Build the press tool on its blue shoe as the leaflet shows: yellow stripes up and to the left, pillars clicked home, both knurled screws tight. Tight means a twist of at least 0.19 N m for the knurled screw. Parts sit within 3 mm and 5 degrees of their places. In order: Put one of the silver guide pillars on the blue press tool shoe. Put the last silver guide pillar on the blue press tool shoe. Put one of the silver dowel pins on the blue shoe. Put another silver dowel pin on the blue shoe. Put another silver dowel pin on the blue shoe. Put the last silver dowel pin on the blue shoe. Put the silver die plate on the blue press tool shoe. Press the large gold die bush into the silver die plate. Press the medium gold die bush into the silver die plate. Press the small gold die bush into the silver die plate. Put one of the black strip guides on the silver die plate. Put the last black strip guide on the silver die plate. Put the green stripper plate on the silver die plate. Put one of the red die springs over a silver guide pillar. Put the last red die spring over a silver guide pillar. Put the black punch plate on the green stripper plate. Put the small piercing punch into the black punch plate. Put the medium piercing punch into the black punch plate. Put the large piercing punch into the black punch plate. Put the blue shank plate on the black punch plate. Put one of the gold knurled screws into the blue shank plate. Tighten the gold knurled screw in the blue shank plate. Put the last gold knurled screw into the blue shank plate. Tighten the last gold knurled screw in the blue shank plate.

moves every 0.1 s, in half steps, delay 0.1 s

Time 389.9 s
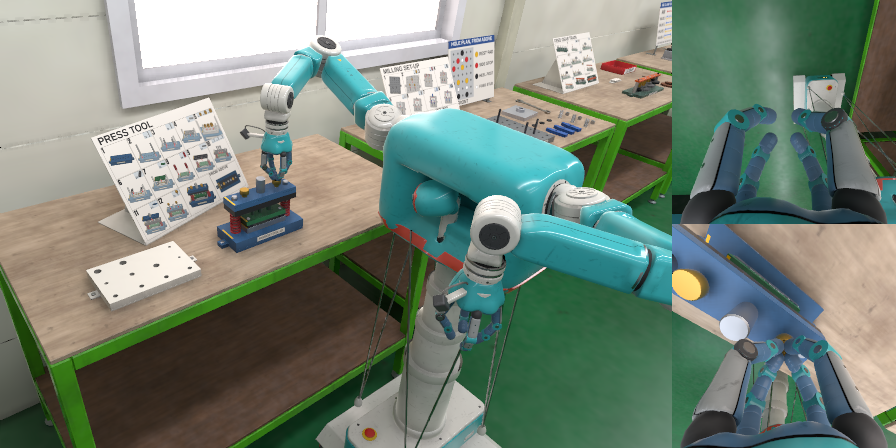C531 R472655566501600499593499537005t500491623i509500623m500510623r491500623e496590635 L569644411499600499401499511026t500520623i519500623m500481623r481500623e639598397

R501510502502624499500
R501510502501622497500i501500501
R499510503501622497500m500501501
R499510503501620497500t500499501
R501510502502622499500r499500501
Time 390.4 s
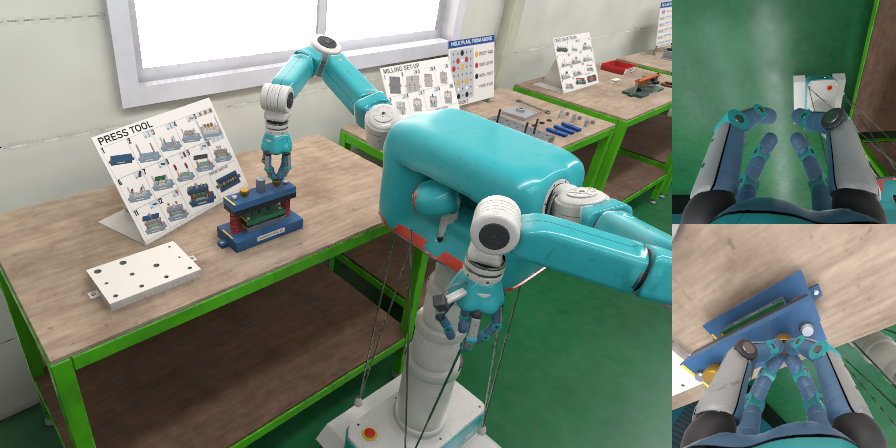C531 R472655566501600499580498441005t500491623i509500623m500510623r490500623e496590634 L569644411499600499401499511026t500520623i519500623m500481623r481500623e639598397

R499510503502624499500i502500501
R499510503502620499500t500498501
R499510503501622497500
R499510503501622497500
R499508503502622499500m500502501
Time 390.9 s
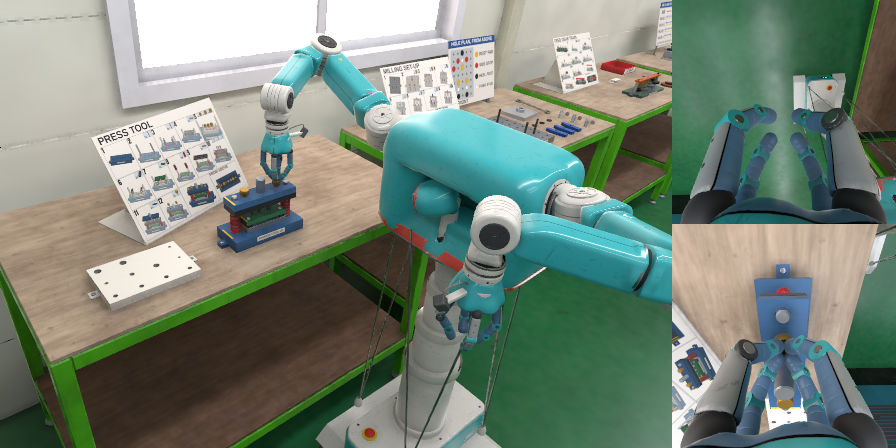C531 R472655566502600499471499404005t500491623i510500623m500509623r491500623e496590634 L569644411499600499401499511026t500520623i519500623m500481623r481500623e639598397

R501508502502622499500e498506501
R499508503502620499500e496508501
R499508503502622499500i502500501
R499508503502622499500r498500501
R501508502500622500500t500498501
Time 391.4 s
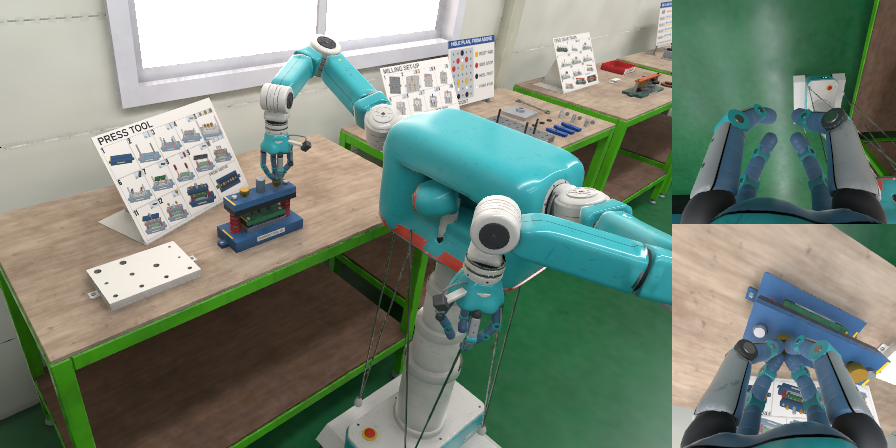C531 R472655566502600499404501474005t500491623i510500623m500509623r491500623e496590634 L569644411499600499401499511026t500520623i519500623m500481623r481500623e639598397

R499508503500622500500t500497501
R499508503502622499500m500503501
R501508502502622499500i503500501
R501508502502622499500
R499508503501620497500
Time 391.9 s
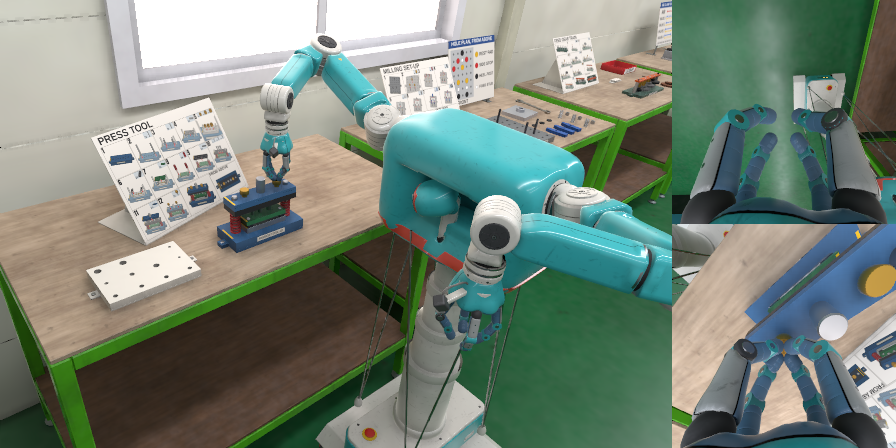C531 R472655566501600499443502582006t500490623i510500623m500510623r491500623e496589634 L569644411499600499401499511026t500520623i519500623m500481623r481500623e639598397

R499508503499614498500m500503502
R501508502500572500500i503500502r497500502
R501508502502528499500t500497502
hold
hold
